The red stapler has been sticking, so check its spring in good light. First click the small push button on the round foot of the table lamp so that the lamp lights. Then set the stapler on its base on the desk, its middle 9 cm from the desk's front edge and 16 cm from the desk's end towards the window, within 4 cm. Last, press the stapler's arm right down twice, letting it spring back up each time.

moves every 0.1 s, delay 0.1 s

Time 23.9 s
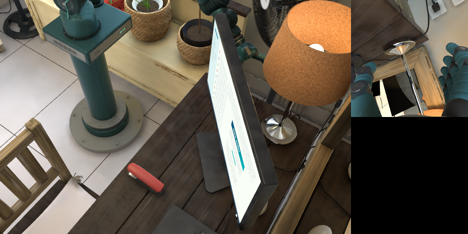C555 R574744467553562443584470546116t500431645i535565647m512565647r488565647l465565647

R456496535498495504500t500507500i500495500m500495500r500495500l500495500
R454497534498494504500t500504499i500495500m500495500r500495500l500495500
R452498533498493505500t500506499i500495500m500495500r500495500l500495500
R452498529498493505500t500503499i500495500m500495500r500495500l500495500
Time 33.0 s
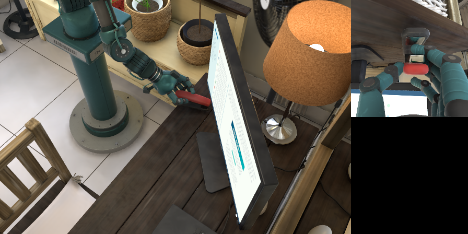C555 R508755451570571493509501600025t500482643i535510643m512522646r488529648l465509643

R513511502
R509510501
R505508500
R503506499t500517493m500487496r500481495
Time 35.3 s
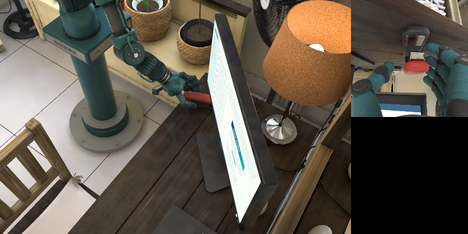C555 R515761453570571495507500600054t500463644i535535647m512535647r488536647l465534647

R493486504
R490478509
R489477515
R492483520
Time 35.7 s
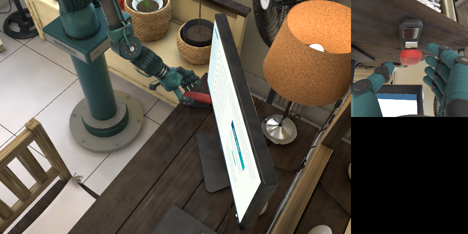C555 R512755456570571495507500600054t500463644i535535647m512535647r488536647l465534647

R496493523
R499499520
R499501515
R500506507
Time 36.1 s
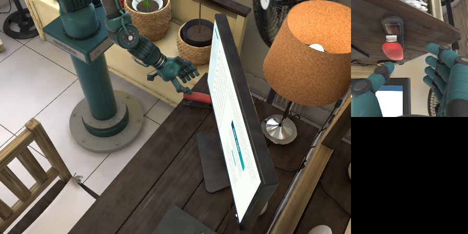C555 R510752464570571495508500600054t500463644i535535647m512535647r488536647l465534647

R500512503
R500517500
R499518500
R498518500
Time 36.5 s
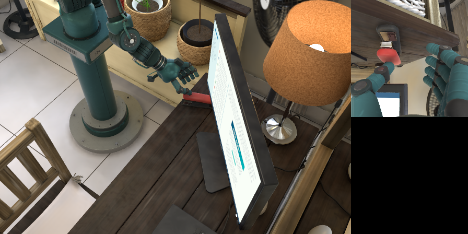C555 R510757465570571495507500600054t500463644i535535647m512535647r488536647l465534647

R498515500
R499511501
R499509501t500498501
R500501501
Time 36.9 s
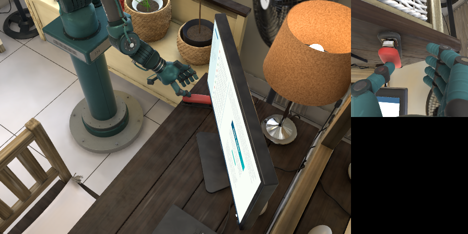C555 R510759465571570493507502600053t500464644i535535647m512535647r488536647l465534647

R501492501503500501500
R502483501t500498501
R501479500
R501486499
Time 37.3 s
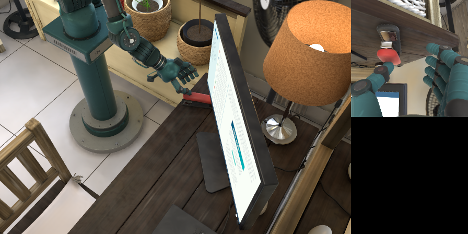C555 R510755466571571494507501600055t500462645i535535647m512535647r488536647l465534647

R500495499
R500505500t500501500
R500511500
R500515500
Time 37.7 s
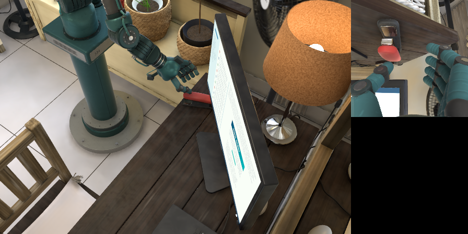C555 R510754465570571495507500600055t500462645i535535647m512535647r488536647l465534647

R499517500
R498517501
R499515501
R499511501t500501500
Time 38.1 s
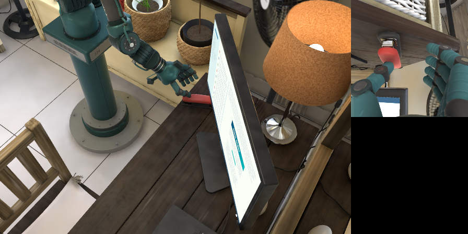C555 R510759465571570494508501600055t500463644i535535647m512535647r488536647l465534647

R499509501
R500501502
R501492502
R502482501
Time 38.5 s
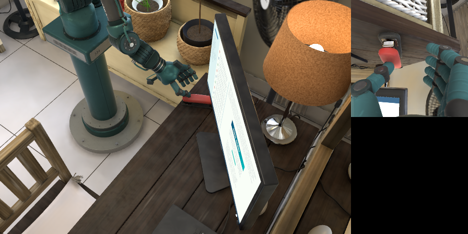C555 R510759465571570493507502600055t500463644i535535647m512535647r488536647l465534647

R502479500
R501486500
hold
hold
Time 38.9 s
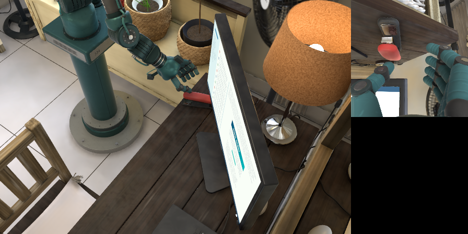C555 R510752465571571495507500600054t500463644i535535647m512535647r488536647l465534647

hold
R493493501t500497500i500503500m500502500r500502500l500503500
R484485502t500498500i500502500m500501500r500501500l500502500
R474475503t500495500i500505500m500505500r500504500l500505500
R468471504t500498500i500501500m500501500r500501500l500501500
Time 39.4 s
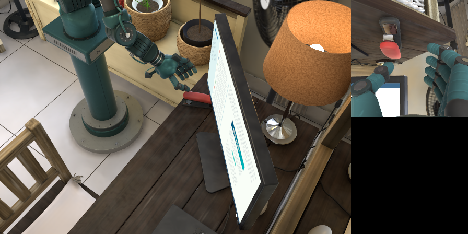C555 R507749466571571495507500600056t500462644i535536647m512536647r488537647l465536646

R469471503t500495500i500504500m500504500r500504500l500504500
R474476503t500498500i500501500m500501500r500501500l500501500
R481482503t500495500i500504500m500504500r500504500l500505500
R487488502t500493500i500507500m500507500r500506500l500507500
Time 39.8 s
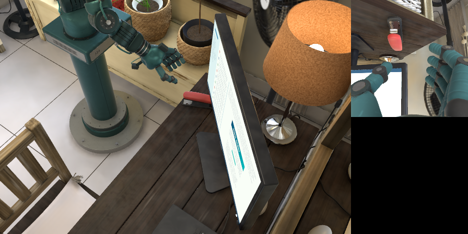C555 R495738467571571495507500600062t500459644i535539647m512539647r488539647l465539646

R493494500i500506500
R498498500m500504500
hold
hold
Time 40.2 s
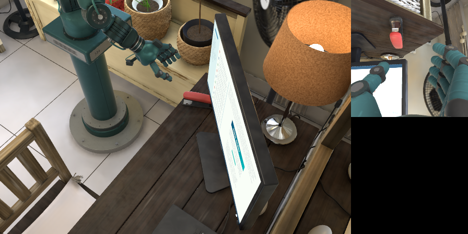C555 R492735468571571495507500600073t500454644i535545647m512545647r488545647l465545647

hold
hold
hold
hold
